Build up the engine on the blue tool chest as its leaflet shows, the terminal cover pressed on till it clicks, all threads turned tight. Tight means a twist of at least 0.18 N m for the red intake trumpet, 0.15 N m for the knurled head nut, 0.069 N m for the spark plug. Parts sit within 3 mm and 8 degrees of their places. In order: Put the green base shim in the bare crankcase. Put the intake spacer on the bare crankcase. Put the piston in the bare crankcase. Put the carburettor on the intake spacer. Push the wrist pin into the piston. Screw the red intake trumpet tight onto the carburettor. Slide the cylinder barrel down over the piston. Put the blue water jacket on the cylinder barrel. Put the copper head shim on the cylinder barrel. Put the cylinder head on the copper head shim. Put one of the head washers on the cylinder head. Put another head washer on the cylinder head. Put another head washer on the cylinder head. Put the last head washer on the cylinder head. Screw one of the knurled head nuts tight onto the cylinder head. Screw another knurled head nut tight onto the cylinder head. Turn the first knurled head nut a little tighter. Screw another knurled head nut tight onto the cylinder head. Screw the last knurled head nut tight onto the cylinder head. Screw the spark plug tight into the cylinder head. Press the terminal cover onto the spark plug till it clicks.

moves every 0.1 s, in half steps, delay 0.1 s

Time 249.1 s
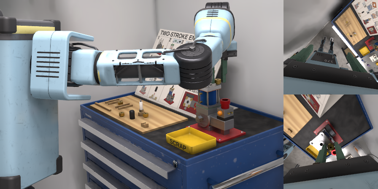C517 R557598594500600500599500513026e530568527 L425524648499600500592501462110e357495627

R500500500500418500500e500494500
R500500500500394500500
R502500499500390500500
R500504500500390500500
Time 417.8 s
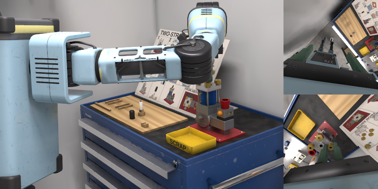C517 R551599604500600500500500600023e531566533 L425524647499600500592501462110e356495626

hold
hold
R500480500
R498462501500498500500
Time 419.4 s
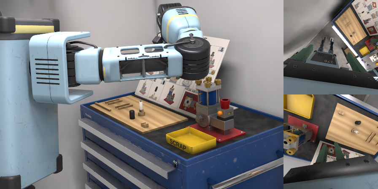C517 R522601620501600500406501533024e532567546 L425524647499600500592501462110e357495626

R440528533501426502500
R440528533500426500497
R440532533500426500497
R442532532500428500500
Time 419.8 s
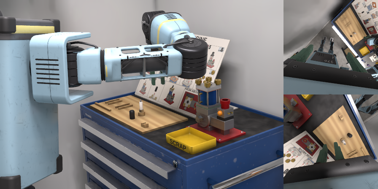C517 R509607627501600500403501478021e531569555 L425524647499600500592501462110e357495626

R445528533500430500500
R448526531500436500500
R460522523501452502500
R475520513501468502500
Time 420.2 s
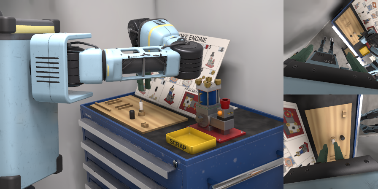C517 R497613634501600500425501433021e529572565 L425524648499600500592501462110e357495626

R489518505500484500500e498500505
R495520503500494500500
R498512501
hold
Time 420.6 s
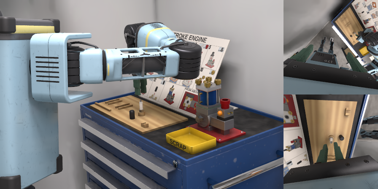C517 R495617635501600500433501425021e528573567 L425524647499600500592501462110e357495626

hold
hold
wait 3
R500520500502500499500
R499540498
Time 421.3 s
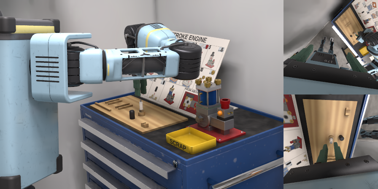C517 R495618635501600501433501426021e528573567 L425524648499600500592501462110e357495626

R499550498500498500500
R500546500
R500536500
R500522500
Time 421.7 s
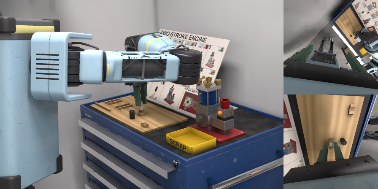C517 R495628635501600501434501425021e528577566 L426524648499600500592501462110e357495626

R500510500
hold
hold
R500500500500500500479
hold
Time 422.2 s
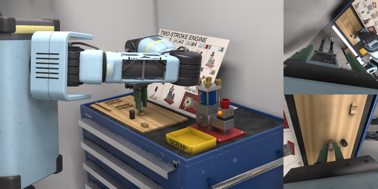C517 R495630635501600501434501425021e528578566 L425524648499600500592501462110e356495626

hold
hold
hold
hold
R500480500
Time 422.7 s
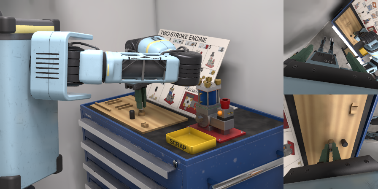C517 R495630635501600501434501425011e528578566 L425524648499600500592501462110e357495626

R502458499
R506436495500494500500
R516426487500486500500
R537426475500470500500
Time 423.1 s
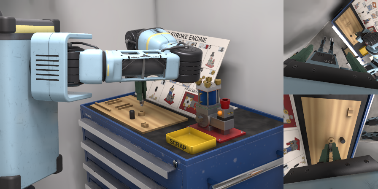C517 R496619634501600501436502423011e528575565 L425524648499600500592501462110e357495626

R556436460500452500500
R569444451499442498500
R572446448499440498500
R570448449498440501500
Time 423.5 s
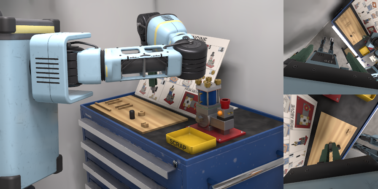C517 R508606626501600502468502405011e531570556 L426524647499600500592501462110e357495626

R571448450498438501500
R571448450499438498500
R573448449499438498500
R574452447499438498500
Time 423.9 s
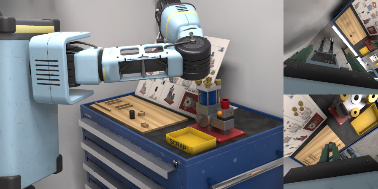C517 R524594615500600501513501401011e532566543 L425524648499600500592501462110e357495626

R576458446499438498500
R577468445499438498500
R576478446499442498500
R561488456499454498500
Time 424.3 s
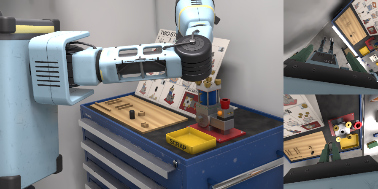C517 R540586603500600501556501417011e531564534 L425524648499600500592501462110e356495626

R546496468499464498500
R530508480497476499500
R517516489499486498500
R506522495500494500500
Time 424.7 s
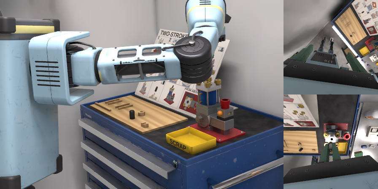C517 R549586596500600500574500433011e531564530 L425524647499600500592501462110e356495626

R501522497
R500516500
hold
hold
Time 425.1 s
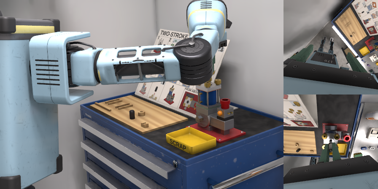C517 R550590596500600500575500434011e530565528 L425524647499600500592501462110e357495626

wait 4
R500502500
R500506500
R500508500
R498510501
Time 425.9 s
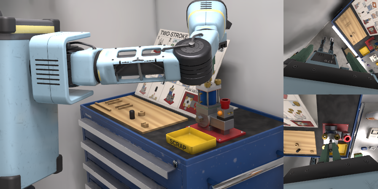C517 R550591596500600500575500434011e530565527 L425524648499600500592501462110e357495626

R500508500
R500506500
R500506500
R500506500
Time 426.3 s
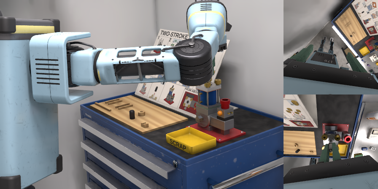C517 R550593596500600500575500434011e530565527 L425524648499600500592501462110e357495626

R500506500
R500506500
R500506500
R500506500
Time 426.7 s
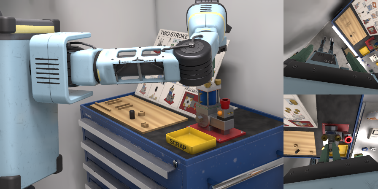C517 R550594596500600500575500434011e530565526 L425524648499600500592501462110e357495626

R500506500
hold
hold
R498502501500548500500
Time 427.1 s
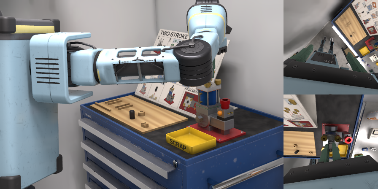C517 R550595596500600500575500434011e530565526 L426524648499600500592501462110e357495626

R498502501500594500500
R498502501500608500500
R498502501500610500500e500496500
R498502501500612500500
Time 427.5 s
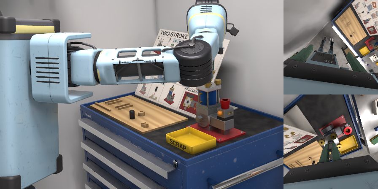C517 R550595596500600500520500402011e530566526 L426524647499600500592501462110e357495626

R498502501500612500500
R499502503500612500500
R499502503500612500500
R499502503500612500500
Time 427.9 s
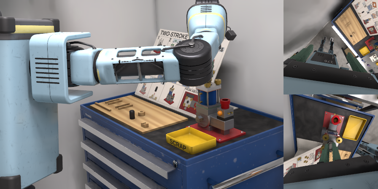C517 R550595596500600500440500420011e530565526 L425524647499600500592501462110e357495626

R499502503500612500500
R499502503500610500500
R499502503500610500500
R500502504500610500500
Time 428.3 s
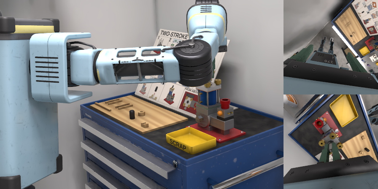C517 R550595596500600500400500491011e530565526 L425524647499600500592501462110e356495626

R502502504500612500500e500494496
R502502504500612500500
R502502504500612500500
R502502504502612499500
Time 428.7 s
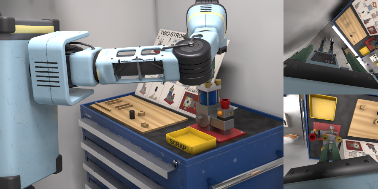C517 R550595596500600500426500567011e530565526 L425524647499600500592501462110e357495626

R501502502500612500500
R503502501500612500500
R503502501500610500500
R503502501500610500500
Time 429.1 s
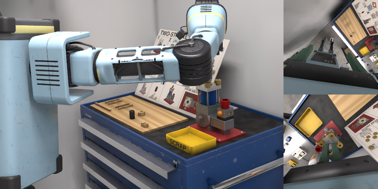C517 R550595596500600500501500600011e530565526 L425524648499600500592501462110e357495626

R503502501500612500500
R503502501500612500500
R502502499500612500500
R502502499500610500500
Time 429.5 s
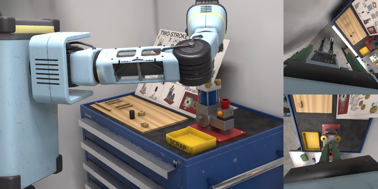C517 R550595596500600500575500566011e530565526 L425524648499600500592501462110e357495626

R500502500500602500500
R500502500500566500500
hold
hold
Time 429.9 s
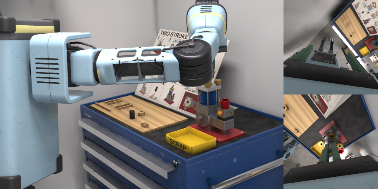C517 R550595596500600500599500512011e530565526 L425524648499600500592501462110e357495626

hold
R500502500500500500510
R500502500500500500507
hold
hold
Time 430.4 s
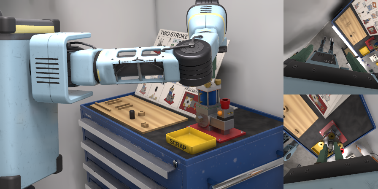C517 R550595596500600500599500512018e530565526 L425524648499600500592501462110e357495626

R500500500500474500500
R500500500500430500500
R500500500500400500500
R500500500500390500500e500496500
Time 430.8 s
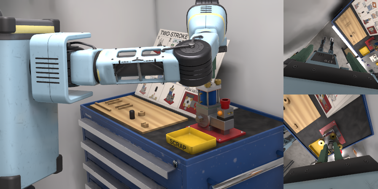C517 R550595596500600500594500535018e530565526 L425524648499600500592501462110e357495626

R500500500500388500500
R500498500500388500500
R500502500499390498500
R500500500500390500500
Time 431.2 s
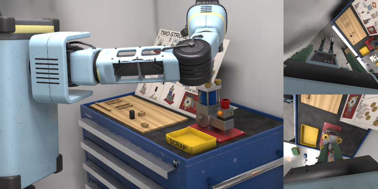C517 R550595596500600500537500593018e530565526 L425524647499600500592501462110e356495626

R500500500500388500500
R500500500500388500500
R500500500500390500500
R500500500500390500500
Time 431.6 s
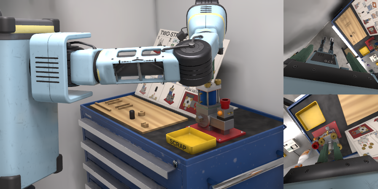C517 R550595596500600500456500590018e530565526 L425524648499600500592501462110e356495626

R500500500500390500500
R500500500500388500500e500492496
R500500500500388500500
R502498499500390500500
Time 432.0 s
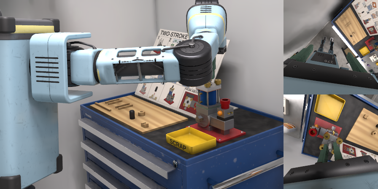C517 R550595596500600500404500527018e530565526 L426524648499600500592501462110e356495626

R500500500500390500500
R500500500500388500500
R500500500500390500500
R500500500500390500500
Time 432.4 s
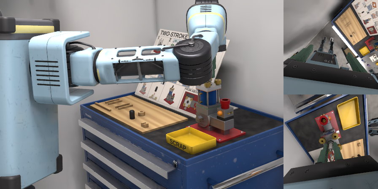C517 R550595596501600500415501447018e530565526 L425524647499600500592501462110e356495626

R500500500500390500500
R500500500500388500500
R500500500498388501500
R500500500498390501500
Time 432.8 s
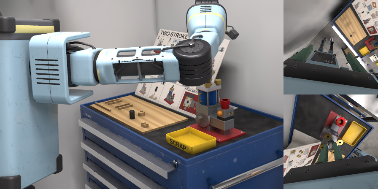C517 R550595596501600500482501402018e530565526 L425524648499600500592501462110e357495626

R500500500500390500500
R500500500500390500500
R500500500500414500500
R500500500500458500500
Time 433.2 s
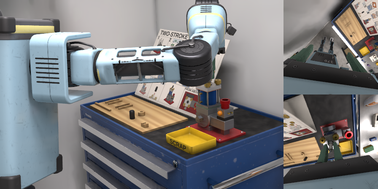C517 R550595596500600500561500421018e530565526 L425524648499600500592501462110e357495626

hold
hold
R500500500500500500482
hold
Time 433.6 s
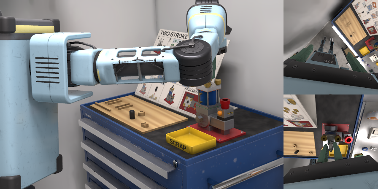C517 R550595596500600500575500433018e530565526 L425524648499600500592501462110e357495626

hold
hold
R500500500500508500500
R500500500500546500500
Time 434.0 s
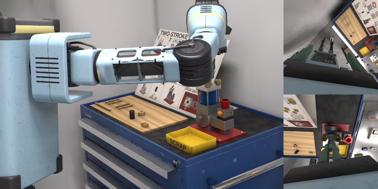C517 R550595596500600500574500433011e530565526 L425524648499600500592501462110e357495626

R500500500500588500500
R500500500500608500500
R500500500500610500500e500494496
R500500500500610500500
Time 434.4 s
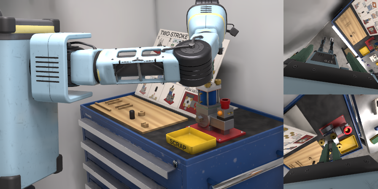C517 R550595596500600500519500402011e530566526 L425524648499600500592501462110e357495626

R501500502500610500500
R501500502500610500500
R501500502500610500500
R501500502500612500500
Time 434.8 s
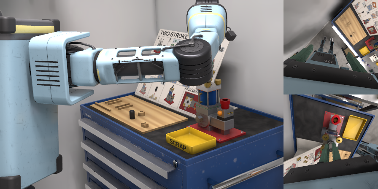C517 R550595596500600500440500420011e530565526 L425524647499600500592501462110e357495626

R501500502500612500500
R501500502500610500500
R501500502500612500500
R501500502500612500500
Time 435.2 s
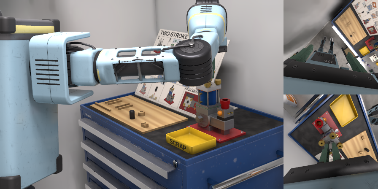C517 R550595596500600500400500491011e530565526 L425524647499600500592501462110e357495626

R501500502500610500500
R501500502500610500500
R501500502500612500500
R501500502500612500500
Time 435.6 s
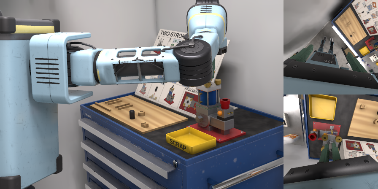C517 R550595596500600500426500568011e530565526 L425524647499600500592501462110e357495626

R501500502500610500500
R501500502500610500500e500496500
R501500502500610500500
R501500502500612500500
